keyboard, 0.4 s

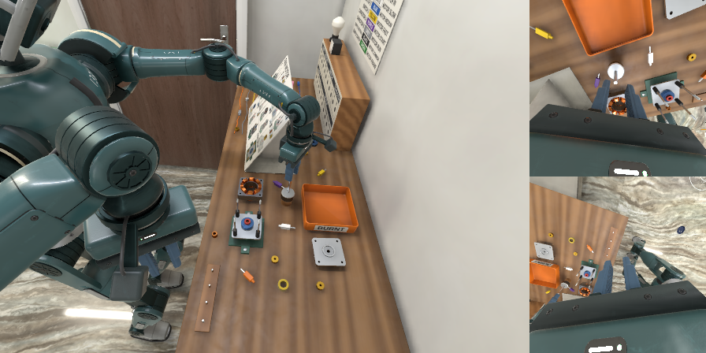R -119 362 169, 1 100 0, -88 1 -47, 19. L 117 543 539, 1 100 -1, -54 -1 -84, 28. Base. Camera 687, 5 72 69, 100 -7 0

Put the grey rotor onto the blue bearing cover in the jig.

L> d1 f31 w4
